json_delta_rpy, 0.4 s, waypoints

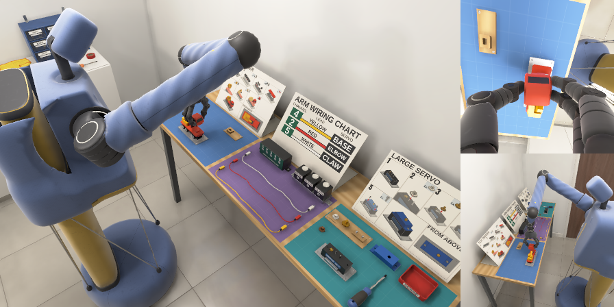R 564 95 127, -1 0 -100, -97 -23 1, 44, tips 0 -33 176, 15 33 178, -15 33 178. Base. Camera 48 -1158 1154, 36 63 -69, 87 -50 0

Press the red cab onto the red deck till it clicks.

{"arm": {"position": {"x": -6.8, "y": -7.2, "z": -38.8}, "rotation": {"roll": -0.4, "pitch": 0.7, "yaw": -4.9}, "grip": 0.19, "thumb": {"thumb_x": 0.0, "thumb_y": 26.1, "thumb_z": -9.2}, "index": {"index_x": 0.0, "index_y": -21.7, "index_z": -6.0}, "middle": {"middle_x": 0.0, "middle_y": -21.1, "middle_z": -5.5}}, "base": {"forward": -0.1, "left": 0.0, "turn_left": 0.0}}
